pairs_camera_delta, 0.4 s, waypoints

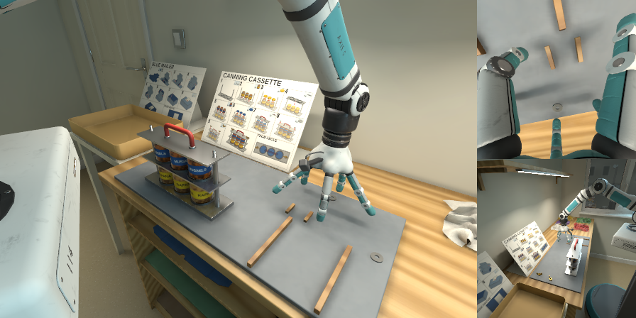R 213 96 622, -5 89 45, 31 -41 86, 144, tips 0 -80 147, 113 -36 129, 47 65 147, -47 65 147, -110 -35 132. Base. Camera 1252, -1 -88 -48

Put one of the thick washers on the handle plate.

position x=+6 y=-4 z=+2 rotation rx=+0.0 ry=+2.4 rz=+0.3 grip=-28 thumb thumb_x=+0 thumb_y=+12 thumb_z=+0 index index_x=+0 index_y=+0 index_z=+0 middle middle_x=-9 middle_y=-14 middle_z=+0 ring ring_x=+10 ring_y=-14 ring_z=+0 little little_x=-3 little_y=-1 little_z=-3 | base forward=+0 left=+0 turn_left=+0.0
